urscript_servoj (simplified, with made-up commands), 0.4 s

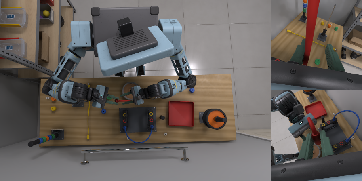R joints 97 37 -39 121 99 -83 8, 400 -67 497, 20 74 -64, 97 -25 1, 17. L joints 64 31 -47 131 67 -58 1, 386 -33 342, 19 -90 -39, -98 -21 0, 41. Torso joints 470. Base. Camera 443 31 1441, -10 1 -99, 3 100 1
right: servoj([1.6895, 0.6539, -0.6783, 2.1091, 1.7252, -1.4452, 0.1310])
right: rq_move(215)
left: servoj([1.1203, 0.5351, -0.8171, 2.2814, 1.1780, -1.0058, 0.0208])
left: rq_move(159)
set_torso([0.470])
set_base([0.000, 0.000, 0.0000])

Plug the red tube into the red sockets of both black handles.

right: rq_move(254)
left: servoj([0.9592, 0.6026, -0.8724, 2.2977, 1.1016, -0.8916, -0.0814])
left: rq_move(171)
